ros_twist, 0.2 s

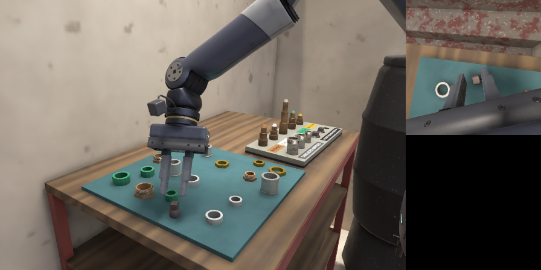R 536 261 892, -21 46 -86, 91 40 0, 27. Base. Camera 204 628 1168, 55 -77 -32, -81 -59 0

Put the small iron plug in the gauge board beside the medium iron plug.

twist: {linear: {x: 0.001, y: -0.007, z: 0.000}, angular: {x: 0.00, y: 0.00, z: 0.00}}
gripper: {position: 0.027}
cmd_vel: {linear: {x: 0.000, y: 0.000}, angular: {z: 0.00}}
